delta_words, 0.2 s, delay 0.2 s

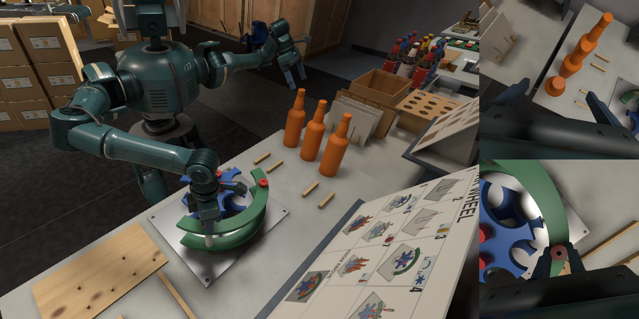R -65 576 402, 0 100 0, 29 0 -96, 29. L 252 421 983, 45 85 -27, -51 0 -86, 110. Base. Camera 724, 2 65 76, 100 -3 0

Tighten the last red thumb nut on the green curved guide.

R down 1 cw 49 tipleft 1 close 29 L right 0
